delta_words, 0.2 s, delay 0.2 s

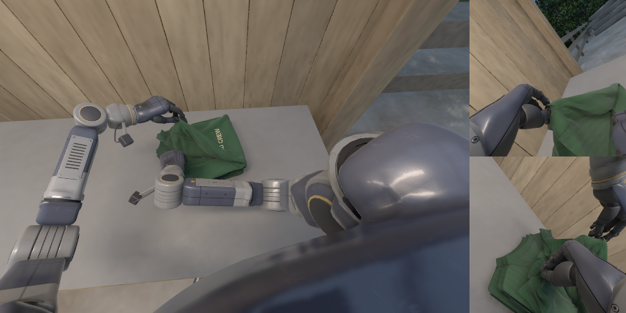R -215 579 307, 2 96 29, -42 -25 87, 0, tips 14 42 125, 21 49 125, 3 49 126, -13 47 122, -28 49 110. L -201 458 431, 39 87 31, -69 50 -53, 0, tips 16 -56 120, 20 -67 126, 5 -39 120, -13 -51 121, -27 -53 109. Base. Head -28 58. Camera 688, 0 85 53, 100 0 0

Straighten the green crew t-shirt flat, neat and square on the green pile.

R right 8 up 13 near 8 tipaway 6 ccw 5 tipleft 4 open 1t506539478i498479490m502488493r500500500l500500500 L right 0t504477485i500521492m501501499r500499500l500500500 B500500500 E500500
